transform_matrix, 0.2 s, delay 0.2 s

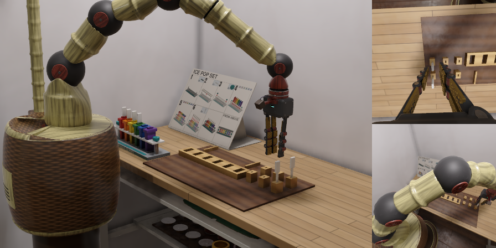R 625 -393 156, 0 1 -100, -23 97 1, 30. Base. Camera -406 -1923 767, 40 87 -28, 91 -42 0
matrix: -0.974 -0.228 0.003 0.625 -0.228 0.974 0.007 -0.393 -0.005 0.006 -1.000 0.156; gripper: 0.030
base: 0.000 0.000 0.000

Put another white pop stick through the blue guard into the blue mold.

matrix: -0.974 -0.227 0.007 0.628 -0.227 0.974 0.000 -0.401 -0.007 -0.002 -1.000 0.148
